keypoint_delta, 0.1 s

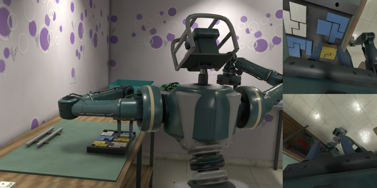R 450 278 1581, 0 100 -1, 77 0 -64, 57. L -65 446 1460, 0 100 0, 99 0 -14, 43. Base. Camera 499, 1 17 99, 100 -3 0

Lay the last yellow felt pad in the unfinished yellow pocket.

R500500500 L500504500496500501504500499 B500500500
